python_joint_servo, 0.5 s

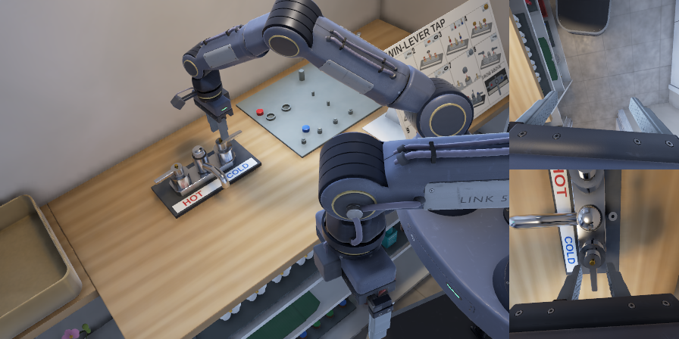R joints 16 46 -48 69 23 61 105, 443 -577 123, 0 0 -100, 30 -95 0, 36. L joints -27 17 -3 85 -17 87 27, 427 127 382, 0 0 -100, 0 100 0, 110. Torso joints 571. Base. Camera 591 428 974, -15 -69 -71, -93 35 -14
right.servo_j([0.278, 0.805, -0.846, 1.208, 0.397, 1.060, 1.830])
right.gripper.move(0.036)
left.servo_j([-0.478, 0.295, -0.044, 1.479, -0.304, 1.523, 0.473])
left.gripper.move(0.110)
torso.move(0.571)
base.move(0.000, 0.000, 0.000)

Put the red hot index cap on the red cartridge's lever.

right.servo_j([0.436, 0.746, -0.757, 1.194, 0.333, 1.061, 1.392])
